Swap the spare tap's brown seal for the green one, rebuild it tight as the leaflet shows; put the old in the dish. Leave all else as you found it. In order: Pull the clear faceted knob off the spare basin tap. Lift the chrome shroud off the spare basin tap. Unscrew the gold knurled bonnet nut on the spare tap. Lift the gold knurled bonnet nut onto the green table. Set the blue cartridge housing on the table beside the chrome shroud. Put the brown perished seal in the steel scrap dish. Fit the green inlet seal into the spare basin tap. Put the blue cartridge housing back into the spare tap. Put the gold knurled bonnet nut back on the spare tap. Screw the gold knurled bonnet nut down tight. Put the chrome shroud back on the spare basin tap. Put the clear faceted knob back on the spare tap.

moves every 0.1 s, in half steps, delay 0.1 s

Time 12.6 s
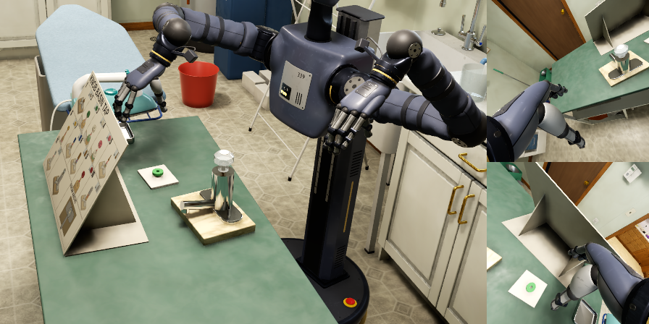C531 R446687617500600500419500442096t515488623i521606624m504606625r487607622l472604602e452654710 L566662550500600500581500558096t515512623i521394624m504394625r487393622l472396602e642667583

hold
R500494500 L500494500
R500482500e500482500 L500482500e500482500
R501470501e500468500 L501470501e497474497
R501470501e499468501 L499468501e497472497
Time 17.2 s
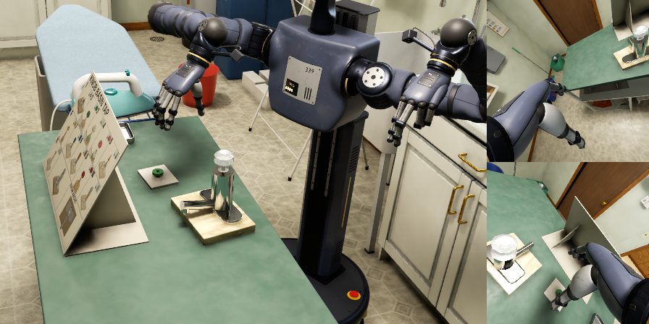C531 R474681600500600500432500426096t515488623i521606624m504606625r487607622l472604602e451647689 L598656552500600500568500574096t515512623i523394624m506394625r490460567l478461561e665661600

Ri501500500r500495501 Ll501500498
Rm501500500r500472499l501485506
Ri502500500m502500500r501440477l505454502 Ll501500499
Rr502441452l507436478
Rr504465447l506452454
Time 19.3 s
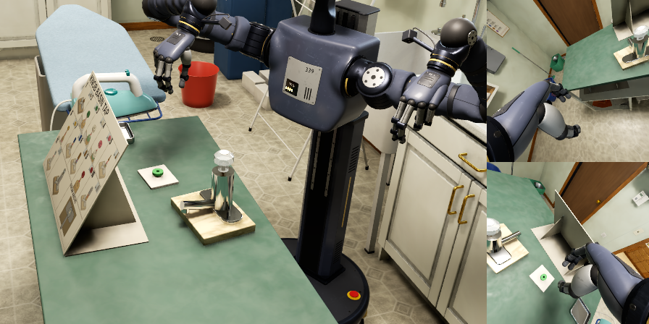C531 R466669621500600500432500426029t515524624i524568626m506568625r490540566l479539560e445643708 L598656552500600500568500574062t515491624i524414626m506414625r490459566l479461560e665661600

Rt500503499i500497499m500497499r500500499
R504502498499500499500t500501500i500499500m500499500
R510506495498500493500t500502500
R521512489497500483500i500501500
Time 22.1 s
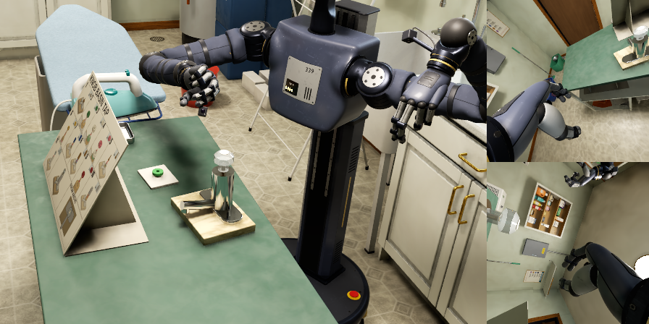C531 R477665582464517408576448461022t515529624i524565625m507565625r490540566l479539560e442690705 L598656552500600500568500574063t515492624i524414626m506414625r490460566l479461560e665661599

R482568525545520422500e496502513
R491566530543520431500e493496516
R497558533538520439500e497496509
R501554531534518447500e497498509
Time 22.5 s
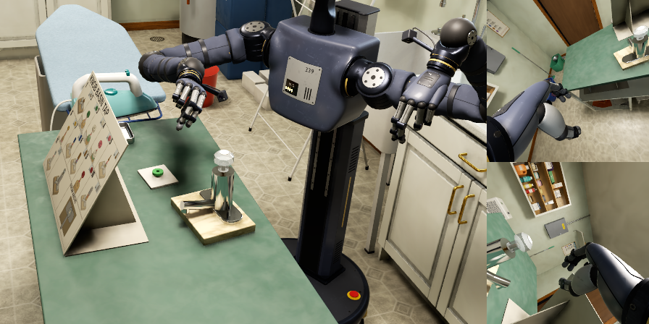C531 R474679587473559424537433435022t515529624i524565625m507565625r490540566l479539560e441691707 L598656552500600500568500574063t515492624i524414626m506414625r490460566l479461560e665661600

R502548530530518457500e496498510
R504540528526516464500
R504530525520512472500
R503522520516510480500
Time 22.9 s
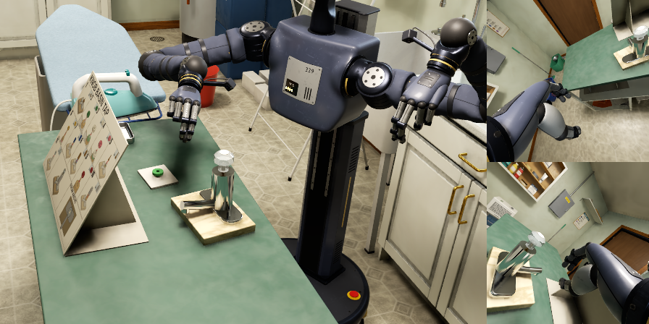C531 R476691595490581443504443418022t515529624i524565625m507565625r490540566l479539560e441691709 L598656552500600500568500574063t515492624i524414626m506414625r490460566l479461560e665661600

R503514514512506487500
R503508506505502494500
hold
R500500500
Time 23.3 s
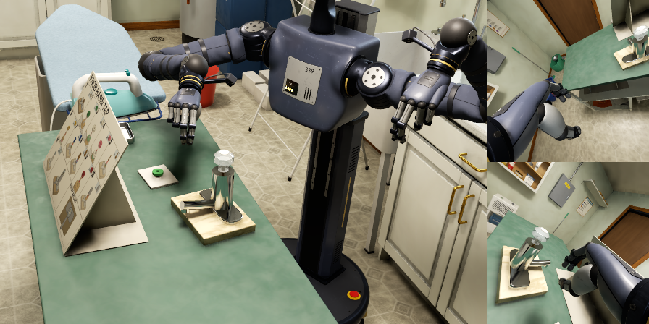C531 R477695598496587450493450414022t515529624i524565625m507565625r490540566l479539560e441692710 L598656552500600500568500574063t515492624i524414626m506414625r490460566l479461560e665661600

hold
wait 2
L497504497501502501500
L493512493503506503500
L485520486506510505500
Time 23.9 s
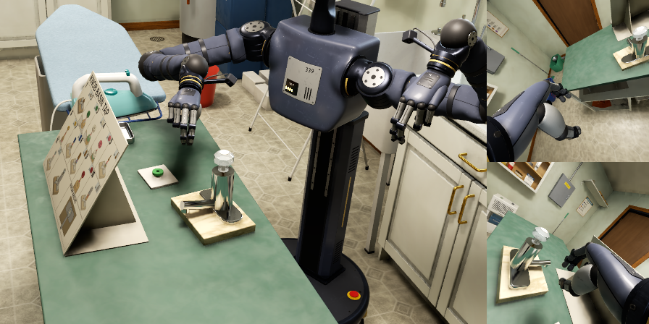C531 R477695598496587450494450414022t515529624i524565625m507565625r490540566l479539560e441692710 L597657551499600501569500572063t515492624i524414626m506414625r490460566l479461560e665663598

L477530481507514507500
L465538479510518510500e475544468
L451542479510524512500e463554460
Re499498501 L434546480509530511500e449554452
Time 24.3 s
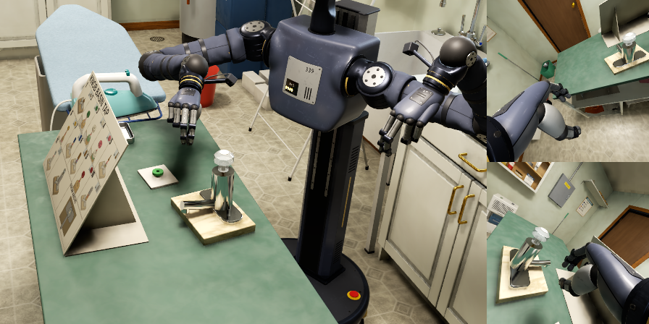C531 R477695598496587450494450414022t515529624i524565625m507565625r490540566l479539560e441691710 L589665547492599509579501562063t515492624i524414626m506414625r490460566l479461560e659672591

L416546482509536511500e435554447
L399542488506540511500e426546447
L382540497505542510500e416536449
L370532510503544508500e402530450
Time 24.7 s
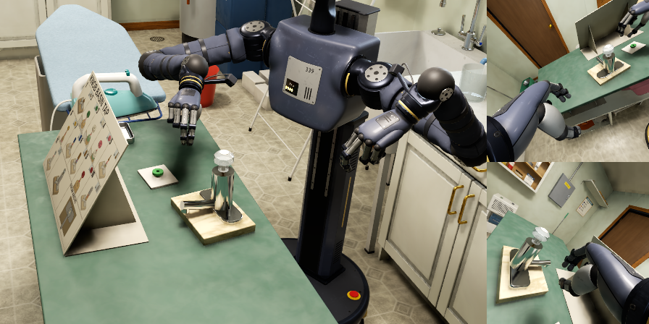C531 R477695598496587450494450414022t515529624i524565625m507565625r490540566l479539560e441692710 L567675545489598517593504536063t515492624i524414626m506414625r490460566l479461560e642682580

L361522520499548507500e392518454
L357514533495548506500e387504460
L359506546492548503500e387492468
L365500554487546502500e390482477
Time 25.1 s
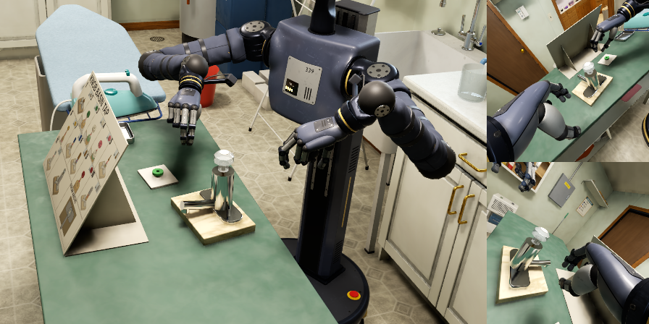C531 R477695598496587450494450414022t515529624i524565625m507565625r490540566l479539560e441691710 L536679553493598519600508499063t515492624i524414626m506414625r490460566l479461560e617683571

L375494561486544500500e395478487
L389490563484540499500e402468493
L404490561484534499500e418468500
L421490555484530499500e428468504
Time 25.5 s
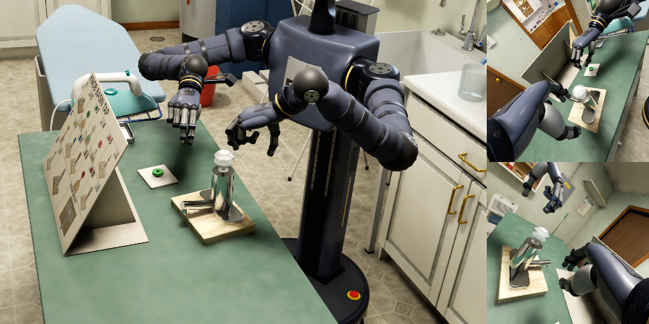C531 R477695598496587450494450414022t515529624i524565625m507565625r490540566l479539560e441691710 L514677564497599510595505471063t515492624i524414626m506414625r490460566l479461560e599679569

L437492547487524499500e439474506
L453494538490518499500e453480506
L470496526493512499500e472486507
L485498513
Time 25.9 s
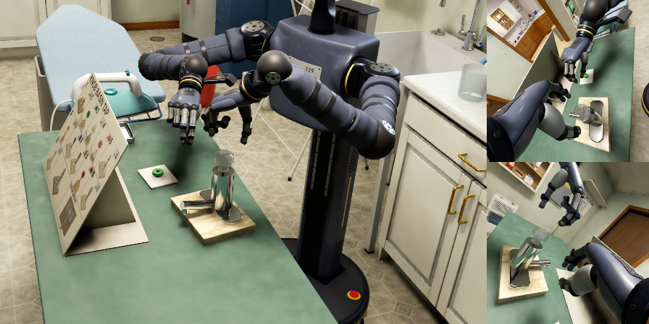C531 R477695598496587450494450414022t515529624i524565625m507565625r490540566l479539560e441691710 L501676574500600501589500454063t515492624i524414626m506414625r490460566l479461560e585673571

L496498504499502501500
hold
hold
hold
R502520489t500505500i500495500m500495500 L500512500
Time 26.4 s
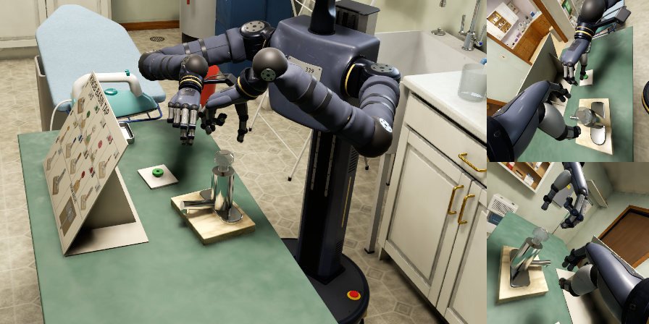C531 R477695598496587450494450414022t515529624i524565625m507565625r490540566l479539560e441691710 L500676575500600500588500453063t515492624i524414626m506414625r490460566l479461560e584671571

R505540474 L500524500
R507554466500502500500i500495500m500494500 L501530499
R507560463t500504500i500495500m500494500 L501530499
R509562464t500504500i500495500m500494500 L500530500
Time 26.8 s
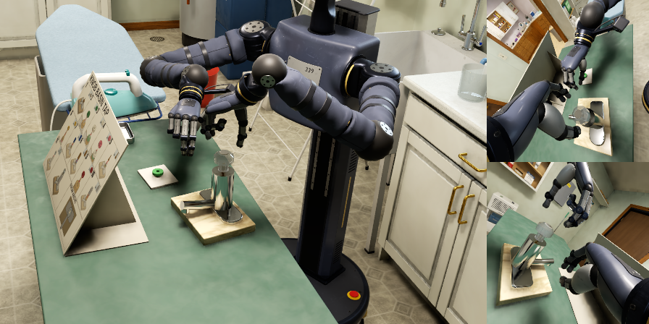C531 R477702594496587450493450414013t515533624i524561625m507560626r490540566l479539560e443696707 L500680575500600500588500453063t515492624i524414626m506414625r490460566l479461560e585674571

R507562466t500504500i500495500m500494500e518532481 L499530501
R506564467t500504500i500495500m500494500e518530481 L500530500
R505560469t500504500i500495500e519532485 L500528500
R504552479t500504500i500495500e517528491 L501526501
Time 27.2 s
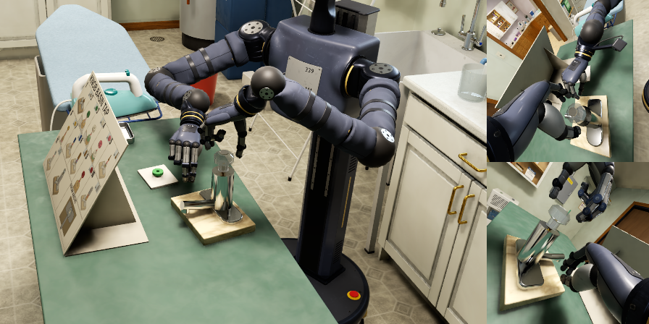C531 R479718585496587450493450414000t515538624i524554626m507552626r490540566l479539560e448705701 L500687575500600500588500453063t515492624i524414626m506414625r490460566l479461560e587679571

R501540490t500504500 L501524501
R500532497t500505498i499497498m499497498 L501514501
R500526500t502520491i497490495m499490494r500501498l500500498
R500532500t505533481i494482491m498482489r500500497l500500497
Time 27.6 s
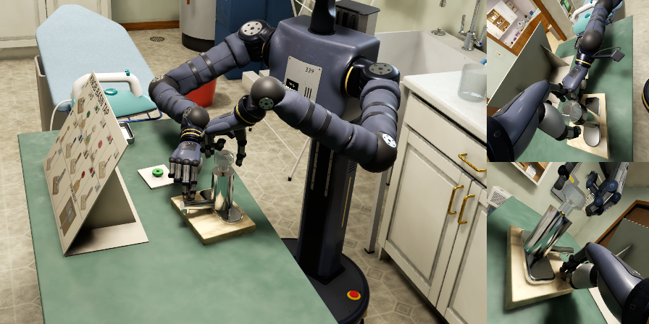C531 R479725583496586450493450414000t515543624i524551626m506551626r490540566l479539560e450708701 L500692575500600500588500453063t515492624i524414626m506414625r490460566l479461560e588681571

R499538499t507540473i493476488m497477485r500500497
Rt506536476i492477488m496476485r500500497l501501497
R497534500t505530480i493481490m497479488r500500497
Rt505525485i495484492m498481490r500500497l501501498
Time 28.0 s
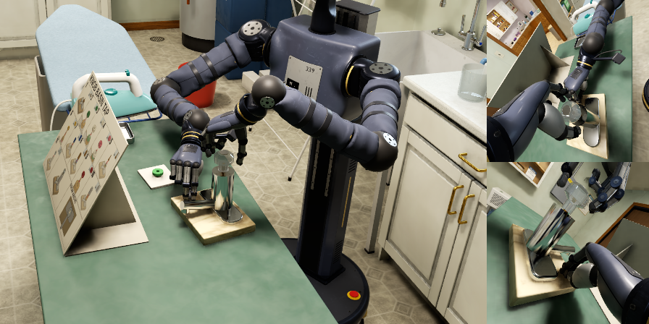C531 R480727583495585448494448415000t515549621i524548625m506550624r490540562l479539556e451710701 L500691575499600500588500453063t515492624i524414626m506414625r490460566l479461560e588681571

Rt504521488i495487493m498484492r500501497l500500498
Rt503516492i496489495m498486494r500501498l500501498
Rt502511495i497492497m499488496
R499534499t501506498i496495498m499491497r500501501l500500501 L496504493
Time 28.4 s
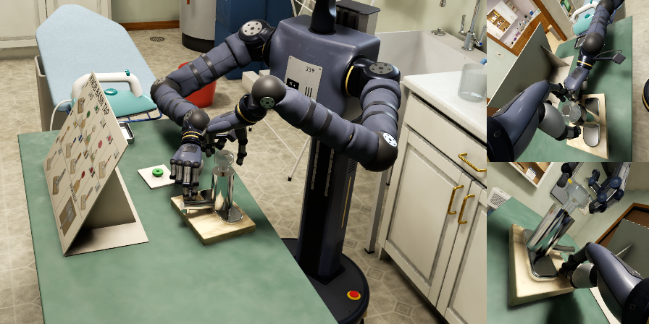C531 R480727583495585448494447415000t516549621i525549625m507550625r490541559l479541553e451710702 L500691575500600500588500453063t515492624i524414626m506414625r490460566l479461560e588681571

Rt500501500i498495498m498493498 L494504492
Rt500499500i498495498m498494498r500500503l500499502
Rl500499502
Rr500499502
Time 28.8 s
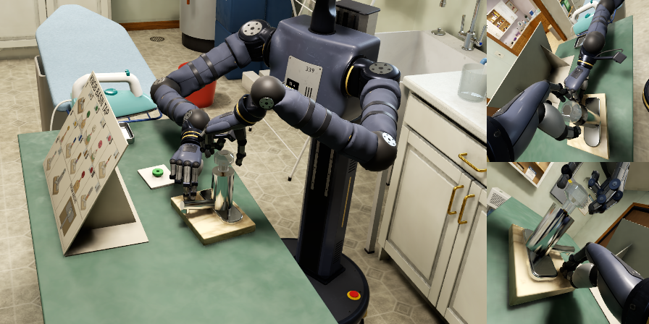C531 R480727583495585448494447415000t515548622i524551626m507551625r490541560l478540555e451710702 L500691575500600500588500453063t515492624i524414626m506414625r490460566l479461560e587681571

Rl501500502
Rr500500501 Lt500495500i500504500m500505500
hold
Lt500495500i500504500m501505500
Lt500496500i500505500m501505500
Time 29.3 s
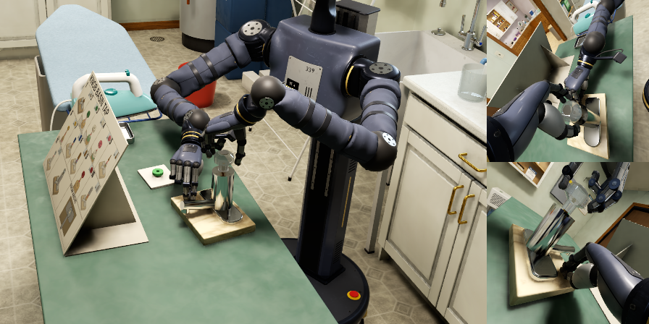C531 R480727583495585448494447415000t515548621i524551626m506551625r490541563l479540557e451710702 L500691575500600500588500453055t515488625i524418626m506419625r490460566l479461560e588681571

Lt500496500m500505500
Lt500496500i500505500m500505500
Lt500496500i500505500m500505500
L497504494t500496500i500506500m500505500
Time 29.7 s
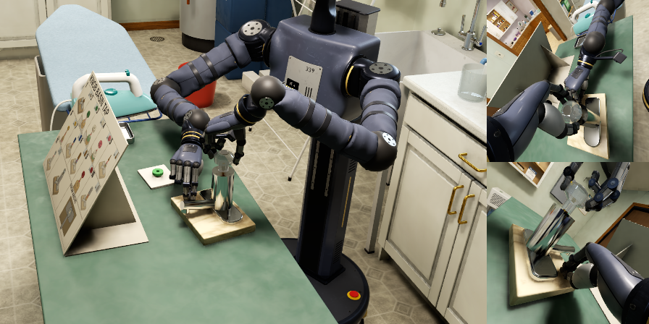C531 R480727583495585448494447415000t515548621i524551626m506551625r490541563l479540557e451710702 L500691575499600500588500453045t515484625i524423626m506424625r490460566l479461560e588681571

Lt500501500i500506500m500500499
Lt500490498i500505499m500505498l500500499
Lt502470493i499513497m499513496r500500497l500500497
Lt504453482i498521493m499522492l501500497
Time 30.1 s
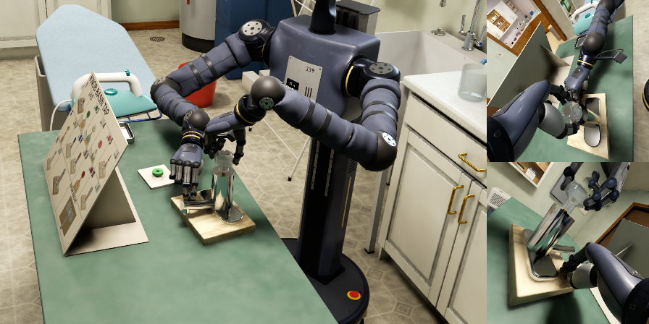C531 R480727583495585448494447415000t515548621i524551626m506551625r490541563l479540557e451710701 L500691575500600500588500453042t515483624i524426625m506426625r490460566l479461559e587681571

L497500494t505452480i497524493m499523491r500500497
L497494494t505451479i497526492m499525490r500500497l501499497
L496486496r500500497
L497480497r500500497
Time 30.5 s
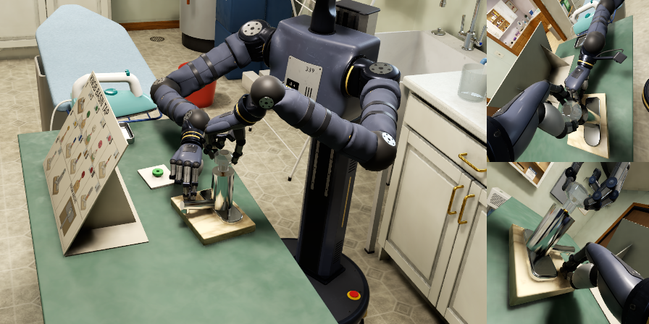C531 R480727583495585448494448415000t515548621i524551626m506551625r490541563l479540557e451710702 L500691575500600500588500453039t515481624i524426625m505427625r490460562l479460556e587681571

L498472496r500500497l500500498
L498478496
L496482496501500499500m501525490r500499497l500500498
L496482496
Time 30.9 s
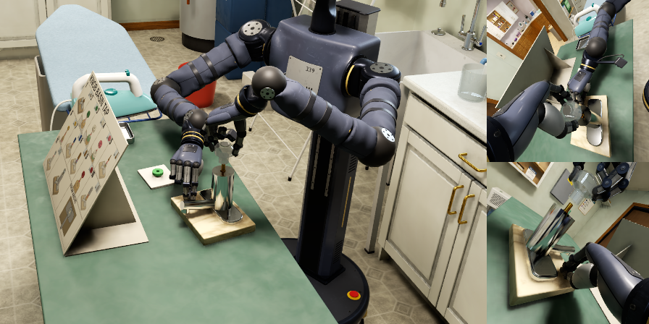C531 R480727583495585448494448415000t515548621i524551626m506551625r490541563l479540557e451710701 L500685575500600500588500453039t515481624i524426625m505427625r490460559l479460553e585677571

L498482496
L498490496r499499499l500499499
L497500494
hold
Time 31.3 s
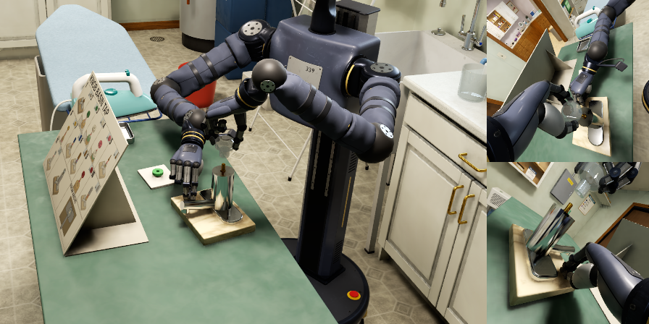C531 R480727583495585448494448415000t515548621i524551626m506551625r490541563l479540557e451710701 L500682575500600500588500453039t515481624i525427625m507427625r490458557l478459552e585676571

Lr500499499l500499499
hold
hold
L497504494
hold
L497504494
Lt506452479
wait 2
L500492492t505458484i496522494m499521493r500499499
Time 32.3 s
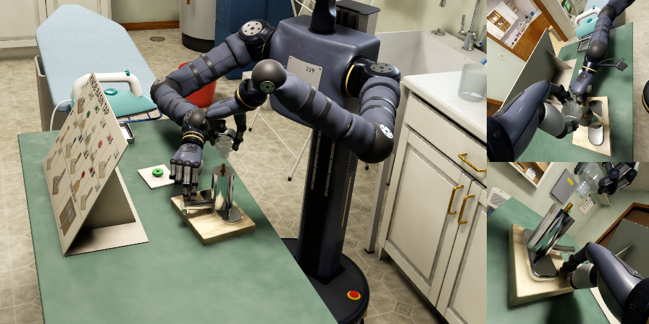C531 R480727583495585448494448415000t515548621i524551626m506551625r490541563l479540557e451710702 L500682575500600500588500453039t516481624i525427625m507427625r490458556l478458551e585676571

L501474484t504466489i496518495m499517494
L503476476500494500500t503473493i497515497m499514496
L509494467500484500500t502477495i498513498m500512497
L518520446501474499500t501480496i499511498m500510497e537500493
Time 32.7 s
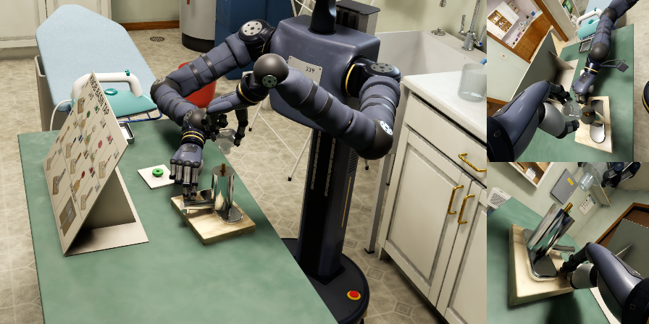C531 R480727583495585448494447415000t515548621i524551626m506551625r490541563l479540557e451710701 L501678572500600500590500456040t517482625i523426626m506427625r490457555l478458551e585673571

L526542423501466499500t500482496i499510498
L534558405500458500500t500483497i499509498m500508498
L538566395500454500500t500484497i499508498
L540568390500452500500t500485497m500507498
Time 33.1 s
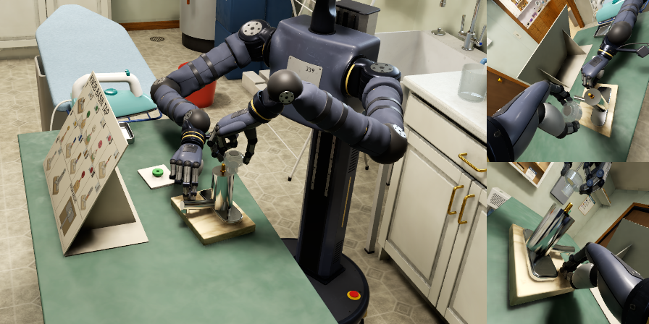C531 R480727583495585448494448415000t515548621i524551626m506551625r490541563l479540557e451710702 L507687555500600500598500483041t517483625i524426626m506427625r490457555l478458551e597678569

L540570387500452500500
L539570391500452500500t500486498i499507499
L536568397500450500500
L530570413499458499500t499486498m500506499
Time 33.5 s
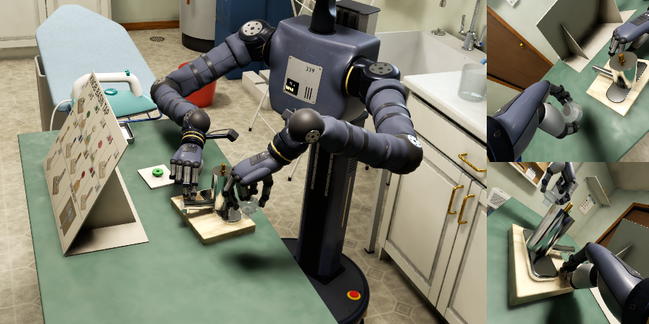C531 R480727583495585448494448415000t515548621i524551626m506551625r490541563l479540557e451710702 L515700534500600501599500515041t516483624i524426625m506427625r490457555l478458551e603682570

L522574436499472499500
L511578459500486500500e513520504
L504582479
L500568492
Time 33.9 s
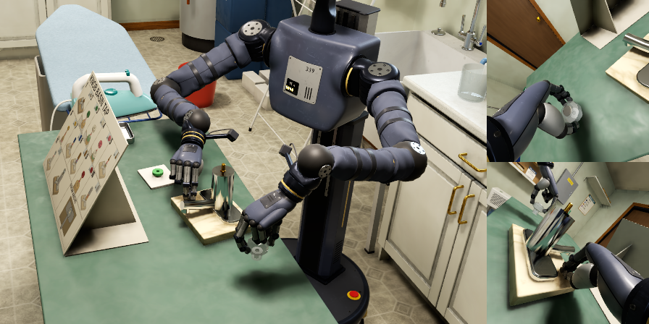C531 R480727583495585448494448415000t515548621i524551626m506551625r490541563l479540557e451711701 L521717519500600501593500537042t515483624i524426625m506427626r490457555l478458551e607688571

L497544497
L497522497
hold
hold
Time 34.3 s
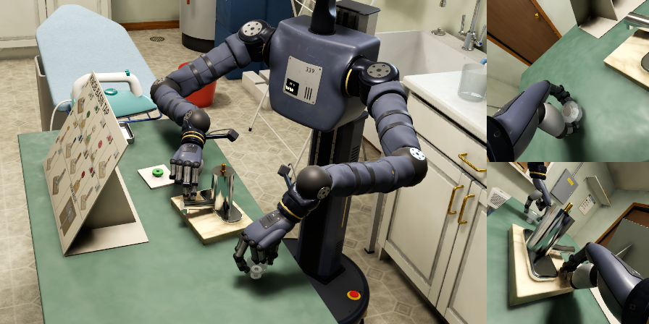C531 R480727583495585448494448415000t515548621i524551626m506551625r490541563l479540557e451711701 L521725519500600500593500537042t515483624i524426625m506427626r490457555l478458551e607690571

Lt501487498i499506499
Lt500494499i499503499m500503499
Lt500501500i500499500m500499500
L497504494t500502500i500498500m500498500
Lt500503500i500497500m500497500
Lt500504500i500496500m500496500
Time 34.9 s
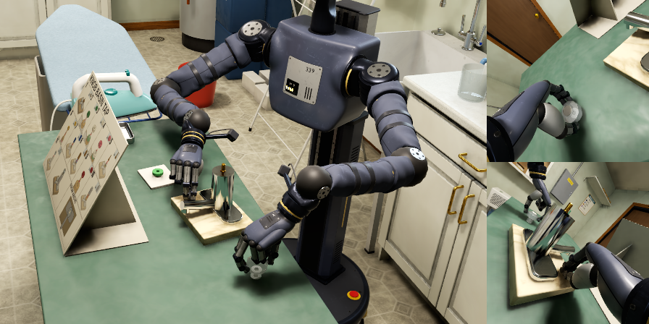C531 R480727583495585448494448415000t515548621i524551626m506551625r490541563l479540557e451711701 L521725519500600500593500537045t515485624i524425625m506425625r490457555l478458551e607690571

L497502497t500508500i500492500m500491500r500502502l500501502
L497498497t500509500i500488500m500488500r500501503l500501503
L498492496r500502507l501502506
L498474496r500500505l500501504
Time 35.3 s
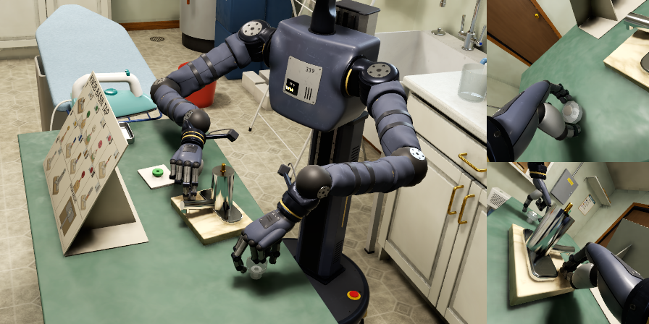C531 R480727583495585448494448415000t515548621i524551626m506551625r490541563l479540557e451711701 L521724519500600500593500537064t515493624i524414626m506414626r490458558l478459553e607690571

L496454499r500501503l500500503
L490442510500504500500r500500502l500500502
L484442526501510499500r500500502
L475448550501524499500r500500502
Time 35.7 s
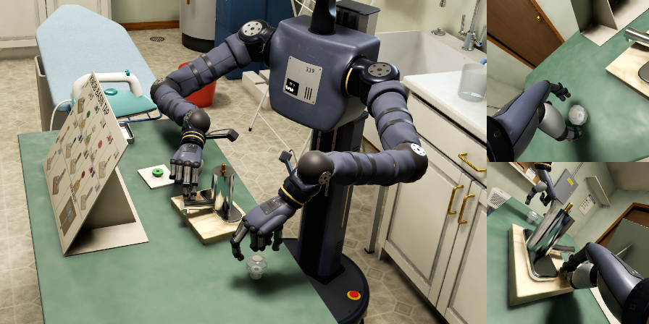C531 R480727583495585448494448415000t515548621i524551626m506551625r490541563l479540557e451711701 L520713522500600500594500535069t515495624i524411625m506412625r490459563l478460557e606685570

L466456575500540500500r500500502l501500501
L458456595500548500500
L451454608501552499500r500500502e472484498
L450452612501554499500r500501501l500501501e459480497
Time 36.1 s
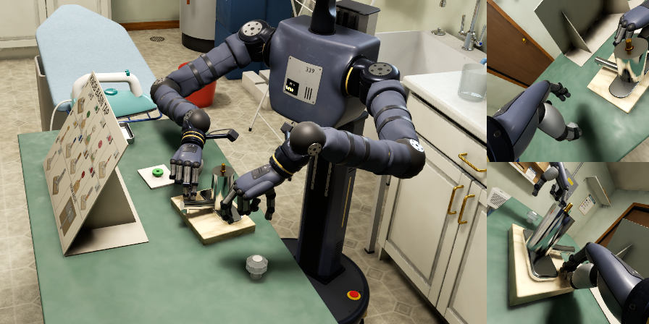C531 R480727583495585448494448415000t515548621i524551626m506551625r490541563l479540557e451710701 L514703537500600500599500510069t515495624i524411625m506411625r490459565l479460558e604684570

L450452612503552500500r500501501e452480499
L453454603503550500500
L458462592501546499500
L468484569501534499500
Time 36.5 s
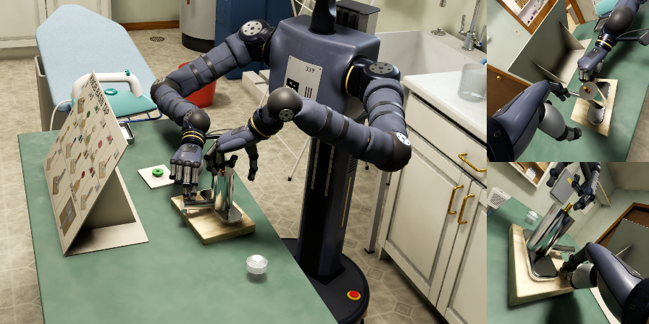C531 R480727583495585448494448415000t515548621i524551626m506551625r490541563l479540557e451710701 L504692562500600500596500471069t515495624i524411625m506411625r490460566l478461559e594680570

L477512545503522500500
R497534497 L487550520501512501500
L493578504
L497578497
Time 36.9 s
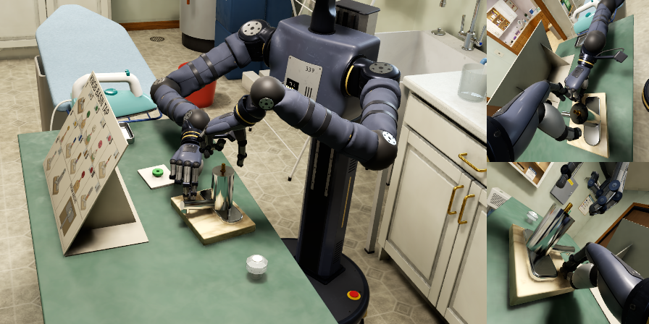C531 R480727583495585448494448415000t515548621i524551626m506551625r490541563l479540557e451710701 L500696575500600499588500453069t515495624i524411625m506411625r490460566l478461559e589684571

L498562496
L497536494
hold
hold
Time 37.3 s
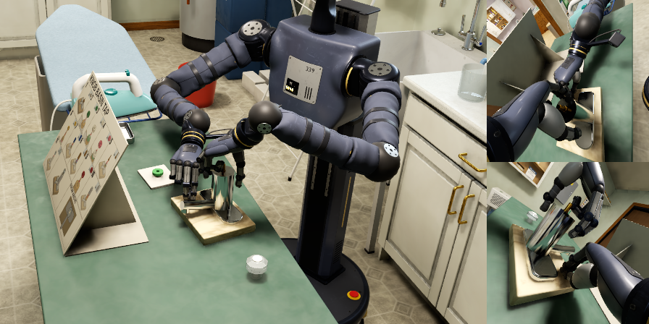C531 R480727583495585448494448415000t515548621i524551626m506551625r490541563l479540557e451710702 L500706575500600500588500453069t515495624i524411625m506411625r490460566l478461559e591688571

hold
Lt500495500i500505500m500505500
hold
Lt500495500i500505500m500505500
Lt500496500i500505500m500505500
Lt500496500i500505500m500505500
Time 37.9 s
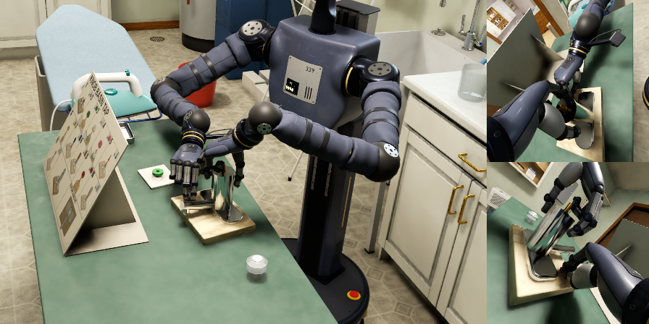C531 R480727583495585448494448415000t515548621i524551626m506551625r490541563l479540557e451710702 L500706575500600500588500453060t515491624i524416625m506416626r490460566l478461559e591688571

Lt500496500i500505500m500505500
Lt500496500i500505500m500505500
L498504496t500496500i500505500m500505500
Lt500496500i500499500m500501500
Lt500491499i499504499m500505498
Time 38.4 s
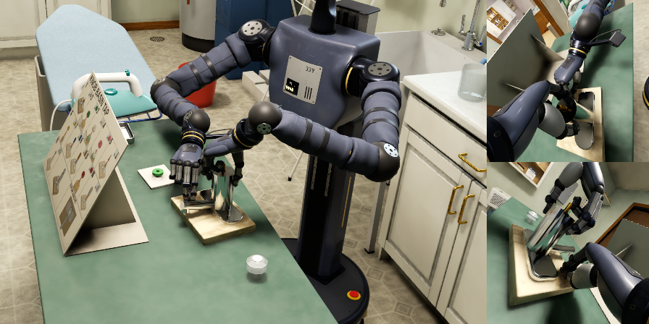C531 R480727583495585448494448415000t515548621i524551626m506551625r490541563l479540557e451710702 L500706575500600500588500453048t515485624i524421625m506422625r490460566l478461559e591688571

Lt502472494i499514498m500514496r500500498l500499498
Lt504456485i498524495m500523492r500500497l501500497
L498498496t505453482i498526494m499525491l501499497
L498490496t505451480i497527492m499527490r500500497l501499498
L497482497i497528492r500500497l501500498
L496476496l500500498
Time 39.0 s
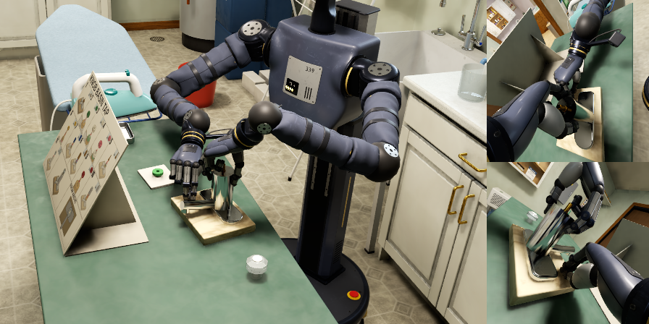C531 R480727583495585448494448415000t515548621i524551626m506551625r490541563l479540557e451710702 L500706575500600500588500453045t515483624i524423625m505424625r490460563l479460556e591688571

L498482496i497527493r500500497l500500498
L497482494501500499500
L497482494r500499497l500499498
L497480494
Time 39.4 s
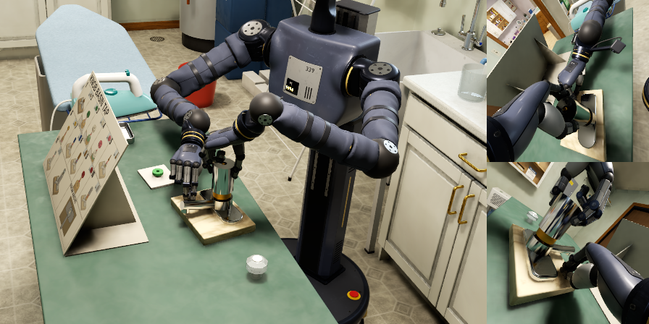C531 R480727583495585448494448415000t515548621i524551626m506551625r490541563l479540557e451710701 L500700575500600500588500453044t515483624i524424625m505424625r491460560l479460554e589686571

L497484494
Lr499499498l500499498
hold
hold
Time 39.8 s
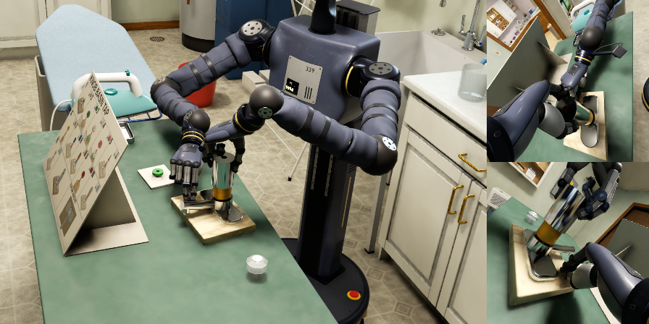C531 R480727583495585448494448415000t515548621i524551626m506551625r490541563l479540557e451710702 L500697575500600500588500453044t515483624i524424625m505424625r490459557l479459552e588684571

L498480496t504457484i497523494m501522492r500498499
L498454496t503465489i497519496m501518494e491468497
L496432496t502473493i498515497m501514496e487456499
L496426493t501477495i498513498m500512497
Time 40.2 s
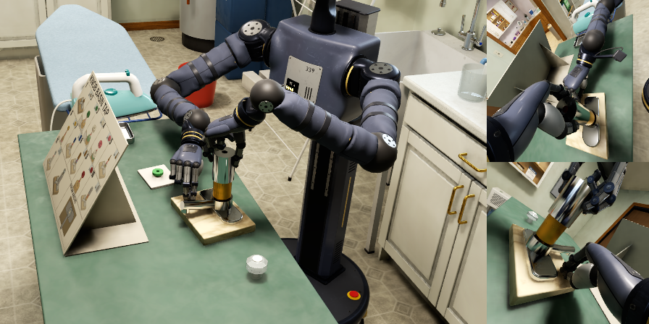C531 R480727583495585448494448415000t515548621i524551626m506551625r490541563l479540557e451710702 L500690575500600500588500453045t515484624i524423625m506424625r490457556l478458551e587678571

L495440485500498500500t501479496i498511498m501510497
L496464472500492500500t501481497i498510499m501509498
L497496453501480499500t501483497i499509499
L499526436501464499500t501483498i499508499m500508499
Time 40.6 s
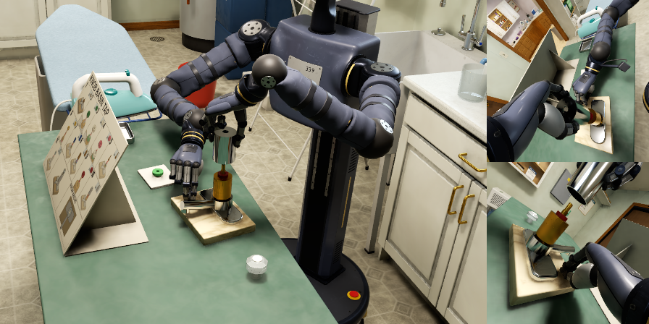C531 R480727583495585448494448415000t515548621i524551626m506551625r490541563l479540557e451710701 L499678572500600500589500455046t515485624i524423625m506424625r490457556l478458551e584673571

L499552414500452500500t501484498
L498566397500446500500t501485498m500507498
L498574388500442500500i499507499
L498576388500440500500
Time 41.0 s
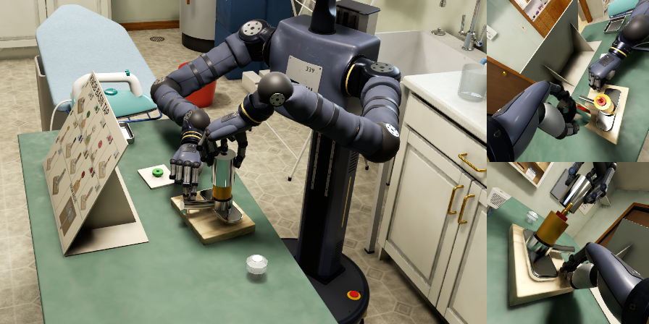C531 R480727583495585448494448415000t515548621i524551626m506551625r490541563l479540557e451710702 L499687555500600501599500487047t515485624i524423625m506424626r490457556l478458551e588676570

L498572400500442500500t501486498
L499568414499446499500e503512500
L496568434497464500500e500514500
L496572455497484500500
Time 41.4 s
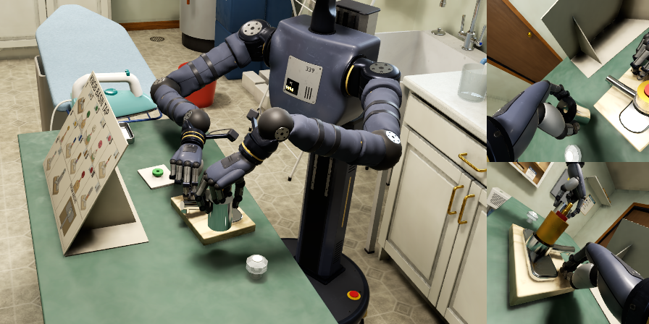C531 R480727583495585448494448415000t515548621i524551626m506551625r490541563l479540557e451710702 L499703533501600501594499534047t515485624i524423625m506424625r490457556l478458551e590681570

L496578475
L497574489500498500500
L497556494
L498534496
